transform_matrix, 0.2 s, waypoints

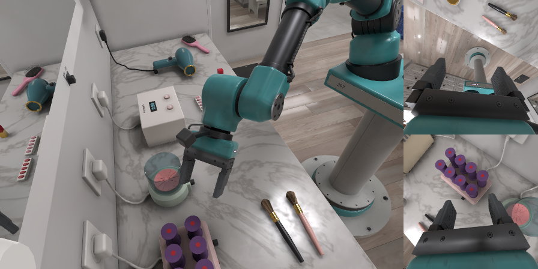R 896 2 179, 61 38 -69, 53 -85 0, 67. L 641 266 351, 0 0 -100, 0 -100 0, 94. Camera 1003 245 611, -31 -61 -73, -85 52 -8
right matrix: 0.584 0.534 0.611 0.896 0.372 -0.845 0.384 0.002 0.722 0.003 -0.692 0.179; gripper: 0.067
left matrix: 1.000 0.000 0.000 0.641 0.000 -1.000 -0.001 0.266 0.000 0.001 -1.000 0.351; gripper: 0.094

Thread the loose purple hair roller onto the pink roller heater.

right matrix: 0.584 0.546 0.600 0.875 0.380 -0.838 0.392 -0.010 0.717 -0.001 -0.697 0.194; gripper: 0.070
left matrix: 1.000 0.000 0.001 0.641 0.000 -1.000 0.000 0.266 0.001 0.000 -1.000 0.350
